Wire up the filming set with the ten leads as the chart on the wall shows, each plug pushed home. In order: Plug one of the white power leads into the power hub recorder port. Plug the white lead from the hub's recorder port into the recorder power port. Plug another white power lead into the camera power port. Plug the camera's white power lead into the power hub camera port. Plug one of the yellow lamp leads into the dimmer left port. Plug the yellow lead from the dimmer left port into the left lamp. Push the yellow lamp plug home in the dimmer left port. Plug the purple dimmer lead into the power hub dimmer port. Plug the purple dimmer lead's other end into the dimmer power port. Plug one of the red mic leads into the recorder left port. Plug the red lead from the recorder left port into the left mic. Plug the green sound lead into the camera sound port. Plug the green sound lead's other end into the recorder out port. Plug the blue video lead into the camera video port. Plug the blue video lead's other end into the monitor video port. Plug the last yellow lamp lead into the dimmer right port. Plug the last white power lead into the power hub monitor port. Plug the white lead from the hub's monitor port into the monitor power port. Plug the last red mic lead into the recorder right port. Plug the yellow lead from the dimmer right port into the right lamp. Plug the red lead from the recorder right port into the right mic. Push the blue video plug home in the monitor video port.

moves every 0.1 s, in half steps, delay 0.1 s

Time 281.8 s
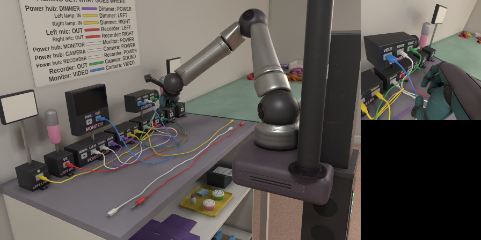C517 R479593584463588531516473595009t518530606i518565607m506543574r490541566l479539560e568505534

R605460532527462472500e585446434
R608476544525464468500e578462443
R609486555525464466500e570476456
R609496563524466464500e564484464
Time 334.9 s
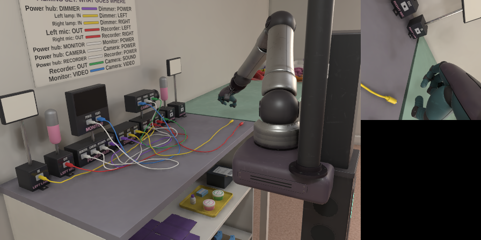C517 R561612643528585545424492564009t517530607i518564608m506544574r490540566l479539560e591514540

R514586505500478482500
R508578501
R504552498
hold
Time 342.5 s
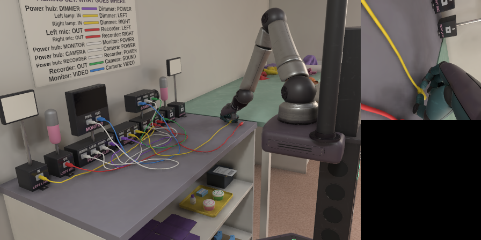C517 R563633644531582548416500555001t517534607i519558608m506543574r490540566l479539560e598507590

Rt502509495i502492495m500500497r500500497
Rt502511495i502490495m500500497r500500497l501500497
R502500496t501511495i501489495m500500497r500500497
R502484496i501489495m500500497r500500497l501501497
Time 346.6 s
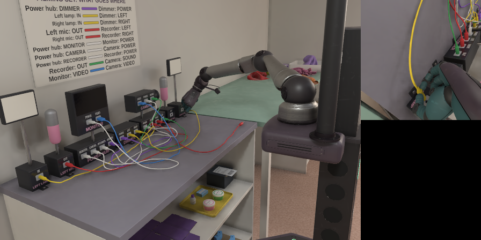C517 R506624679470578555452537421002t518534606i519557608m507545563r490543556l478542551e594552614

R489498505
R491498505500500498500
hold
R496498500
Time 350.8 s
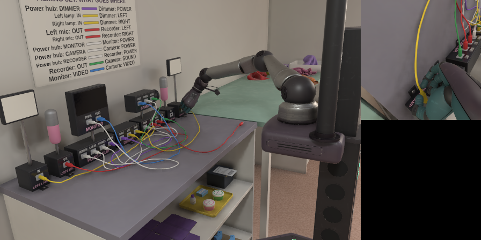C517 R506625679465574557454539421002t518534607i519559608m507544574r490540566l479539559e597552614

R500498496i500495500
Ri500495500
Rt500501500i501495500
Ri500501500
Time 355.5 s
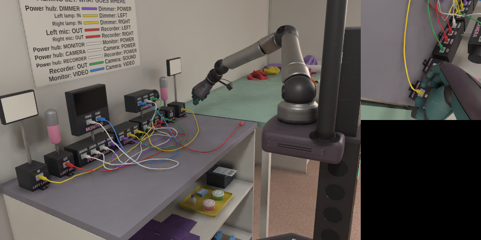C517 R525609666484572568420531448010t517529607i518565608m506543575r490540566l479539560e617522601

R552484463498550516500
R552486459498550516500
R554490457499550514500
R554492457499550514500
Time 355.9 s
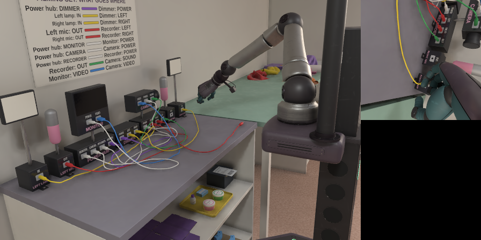C517 R533607660496572570407523471010t517529607i518565608m506543575r490540566l479539560e616509591

R557494455499550514500
R560496456499550514500
R565496452499550514500
R569496450499550514500
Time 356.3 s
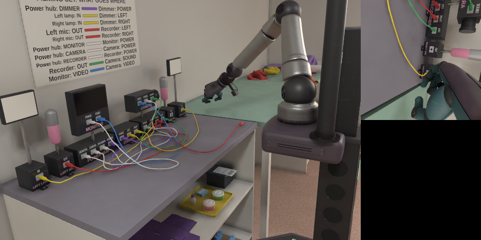C517 R542606653509573568401516497010t517529607i518565608m506543575r490540566l479539560e608498580

R573496447499550514500
R578498443499550514500
R582502440499550514500
R586508436499550512500
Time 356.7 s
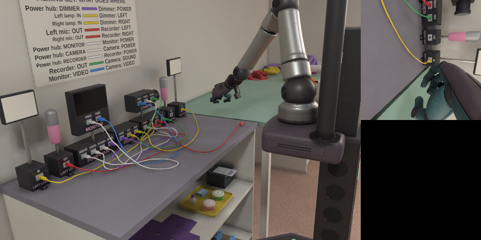C517 R554606645521574563403508523010t517529607i518565608m506543575r490540566l479539560e602491569

R593524432499550512500
R593544431499548512500
R582574440499542510500
R563594454499530508500
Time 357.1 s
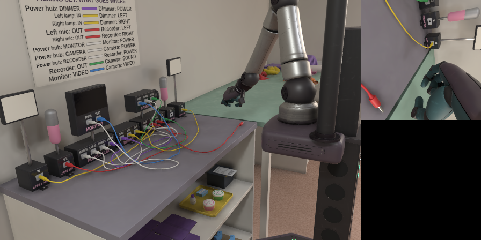C517 R568612634531577556412501547010t517529607i518565608m506543575r490540566l479539560e600490565

R541598472500518504500e486556601
R522584484e489558593
R511554493500504500500e494542564
R502528496
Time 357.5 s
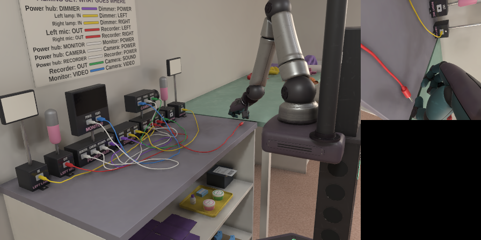C517 R573626630534577553416500554010t517529607i518565608m506543575r490540566l479539560e598498579

R500510498
hold
hold
hold
R502512500
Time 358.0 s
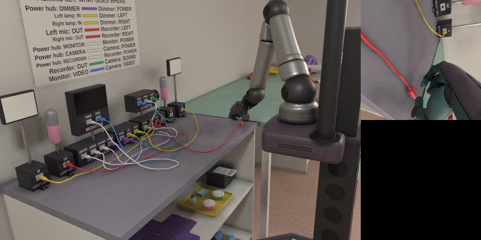C517 R573627630534577553416500554010t517529607i518565608m506543575r490540566l479539560e598499581

R502526500498502502500
R502534502
R502532502t500505500i500495500
R502524500
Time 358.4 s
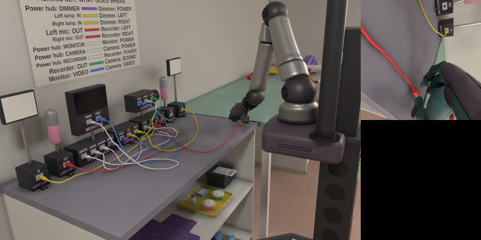C517 R573631630534578552416500555010t517529607i518565608m506543575r490540566l479539560e597503585

R502518498i500495500
Rt500502500i501495500
Ri500497500
Rt501499499i501497499m500500499r500501499
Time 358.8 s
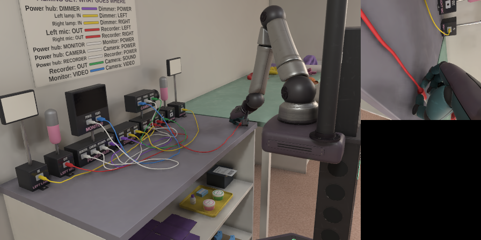C517 R573633631534578553416500555003t517533607i518560608m506543575r490540566l479539560e596505587

Rt501505496i501493496m500500497r500500497l500500498
Rt502511494i503488493
Rt501512494m500500497r500500497l501500497
R502500496t501513494i502487494m500500497r500500497
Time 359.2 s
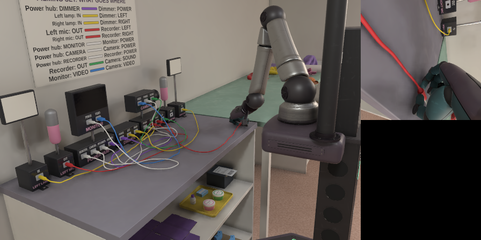C517 R573633631534578553416499555002t518534605i520558607m506543572r490540564l479539558e597504587

R501486494m500500497r500500497l501500498
R501464494498498496500i499487493m500500497r500500497l500500498
R496438496501488490500t503512494m500500497r500500497l500500498
R492416501504478482500t503510495i498489493m500500497l500500498
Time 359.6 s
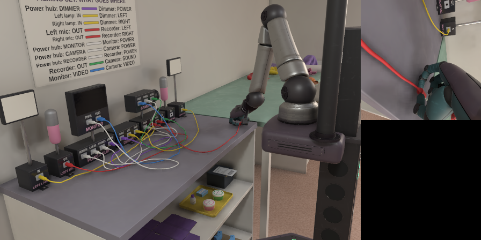C517 R573630631534578552416500555001t516535605i521558608m506543568r490540560l479539555e597501583

R484410502504468474500t503506497i500492495m500500497r500501497l500501498
R476416504503462470500t502505497i500494496m500500497l500501498
R465424507501458468500t501505497m500501498l500501498
R455434510497456468500i501494497r499501499
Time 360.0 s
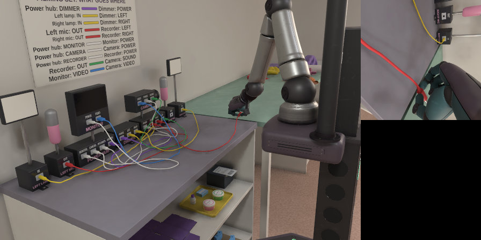C517 R570617631535572559409511540002t518534606i518558608m506543564r491540557l479540552e597491567

R443444513495456469500m500501499l500501499
R430454513493454469500t500506497i501493496m500501499r499501499
R422466517491454473500t501507496i502492495r500502499
R414476518488452477500t501509496i502490495
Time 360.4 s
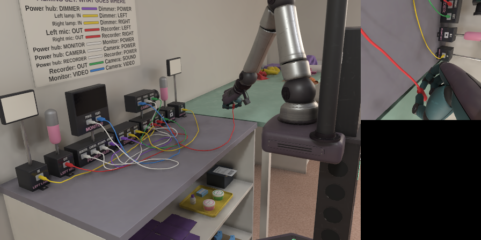C517 R561609634532568566405528517003t518534606i518558608m506545563r490541556l478541551e594488559

R410484520484452482500t501510495i502489494
R406492521481452486500t501512494i502488493
R406496521479452492500t501513493i503487492
R405500523478452498500e536540588
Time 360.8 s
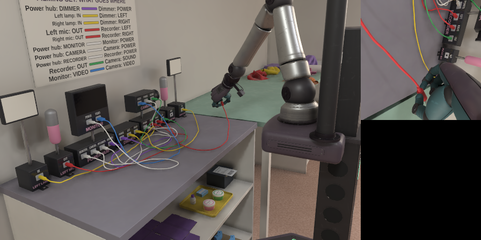C517 R547607637522571567408538490003t519534606i518558608m506545563r490543556l478542551e595490565

R407500523477452506500e545550599
R411502524477452512500
R414506522476452518500
R418508522476454522500
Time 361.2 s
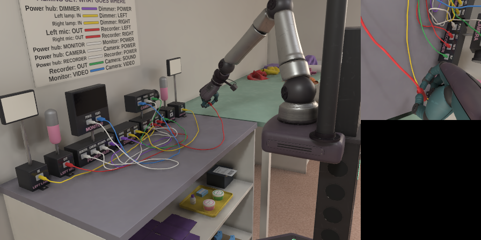C517 R531607641504579561414533463003t519534606i518558608m506545563r490543556l478542551e602499581

R422514521477456526500
R428518521479458528500
R432524522481458532500
R438528522483458533500t500511494i502489493
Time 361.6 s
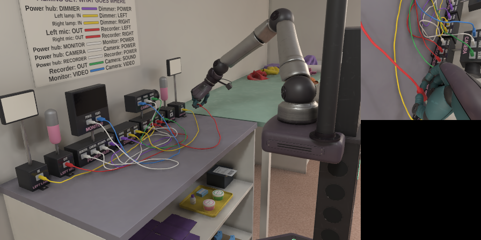C517 R518610644481585549422517440003t519534606i518558608m506545563r490543556l478542551e609514597

R442536521485460535500t500512493i502488492
R446542521487462535500t501513493i503487492
R441552525489464533500t500509496i502490495
R435556528491470529500t500507496i502492495
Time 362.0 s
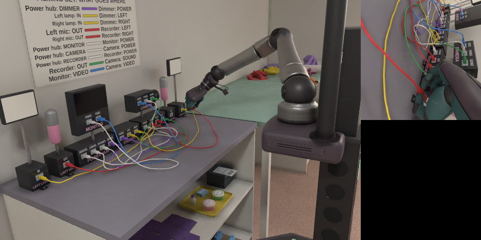C517 R508616647456583535436498424003t519534606i518558608m506545563r490543556l478542551e612535610

R435552528494478520500t500506497i502493496
R443542525t500505497i501494496
R462524515499496506500
hold
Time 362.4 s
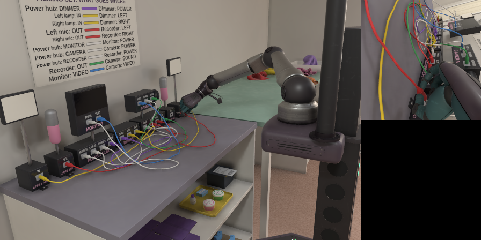C517 R498623651444579526446489417003t518534606i519558608m506545563r490543556l478542551e604551615

R494502501i501494497
hold
hold
hold
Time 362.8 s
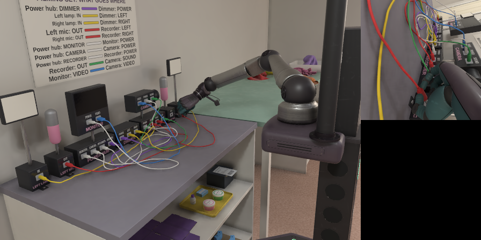C517 R496624652443578527446489417003t518534606i518558608m506545563r490543556l478542551e604551615

R496502500506496497500
R492504501513492493500
R488508503517488490500
R488508503517488490500
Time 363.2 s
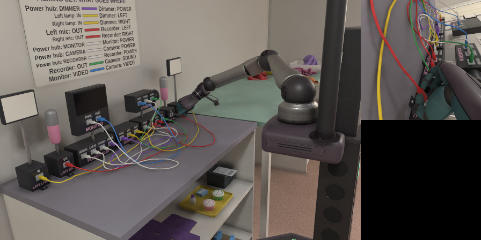C517 R495625652444578528448494415003t518534606i518558608m506545563r490543556l478542551e601551615

R489506505513492491500
R490502503
R491500505
R492498503
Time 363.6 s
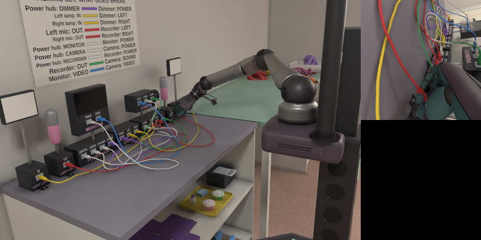C517 R493626653446579531451501413003t518534606i518558608m506545563r490543556l478542551e597550614

R494496503
R494492503
R494488501
R494488501
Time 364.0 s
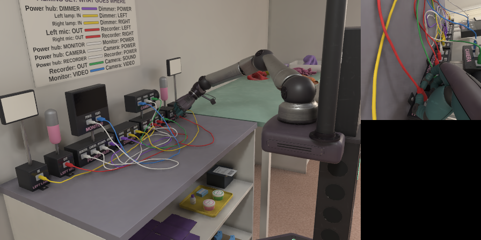C517 R492625654446579531451501413003t518534606i518558608m506545563r490543556l478542551e596550614

R496490500
hold
hold
Rt499505498
